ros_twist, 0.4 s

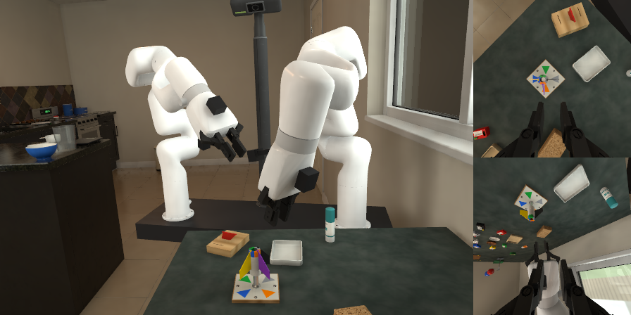R 463 40 298, 31 61 -73, -81 57 13, 24. L 580 164 193, -18 -28 -94, -83 56 0, 24. Camera 1224 276 454, -94 -28 -22, -27 96 -6

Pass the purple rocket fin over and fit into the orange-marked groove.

finished: true
